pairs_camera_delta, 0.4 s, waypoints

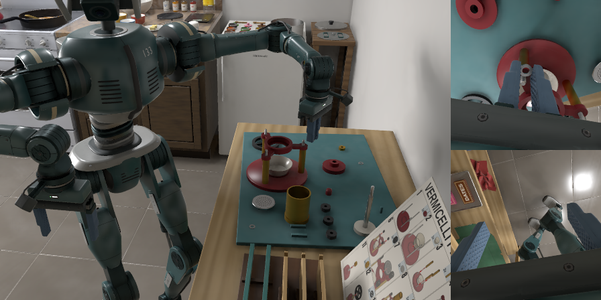R -325 171 897, 0 87 49, -99 -6 12, 96. L 255 -40 1253, 1 86 50, -64 40 -66, 14. Base. Camera 1608, -1 -86 -50

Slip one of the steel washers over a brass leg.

R: position x=+0 y=+0 z=+0 | L: position x=-23 y=-16 z=+6 rotation rx=+0.3 ry=+4.1 rz=+2.9 grip=-14 | base forward=+0 left=+0 turn_left=+0.0
